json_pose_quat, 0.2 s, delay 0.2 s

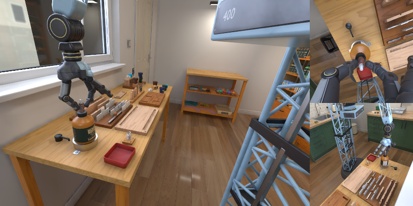R 570 -344 205, -3 -3 -100, -64 -77 4, 19, tips 0 -21 176, 30 124 157, 0 21 178, -30 124 157. Camera 319 220 454, -9 -92 -38, -100 7 7
{"arm": {"position": [0.570, -0.344, 0.205], "rotation": [0.019, 0.940, -0.341, -0.012], "gripper": 0.019, "thumb": [0.000, -0.021, 0.176], "index": [0.030, 0.124, 0.157], "middle": [0.000, 0.021, 0.178], "ring": [-0.030, 0.124, 0.157]}}

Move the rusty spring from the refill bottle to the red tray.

{"arm": {"position": [0.569, -0.344, 0.205], "rotation": [0.020, 0.940, -0.342, -0.011], "gripper": 0.001, "thumb": [0.000, -0.013, 0.173], "index": [0.030, 0.120, 0.161], "middle": [0.000, 0.010, 0.174], "ring": [-0.030, 0.120, 0.161]}}
